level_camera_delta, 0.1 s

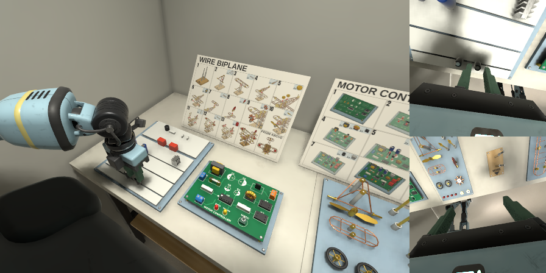R 491 167 -17, 0 100 0, 85 0 -52, 110. L -206 450 340, 1 100 0, 86 0 -51, 28. Base. Head 31 41. Camera 492, 0 66 75, 100 0 0

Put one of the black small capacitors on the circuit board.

R500500500 L500515501500500500500
